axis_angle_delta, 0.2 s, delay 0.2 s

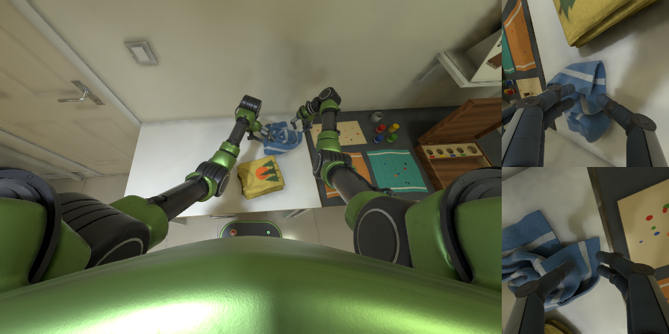R 678 -278 850, 0 0 -100, -19 -98 0, 31, tips 0 -24 145, 12 23 146, -12 23 146. L 592 -71 869, -12 -57 -82, 16 80 -58, 30, tips 0 24 145, 12 -23 147, -12 -23 147. Base. Head 0 66. Camera 95 -1 1625, 40 0 -91, 0 -100 0

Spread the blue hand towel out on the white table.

right position: 0.1 -0.1 -2.5; rotation: -1.00 0.08 -0.03 0.5; gripper: 3.1; thumb: 0.0 0.0 0.0; index: 0.0 0.0 0.0; middle: 0.0 0.0 0.0
left position: 0.0 -0.9 -3.0; gripper: 3.1; thumb: 0.0 0.0 0.0; index: 0.0 0.0 0.0; middle: 0.0 0.0 0.0
base: 0.0 0.0 0.0
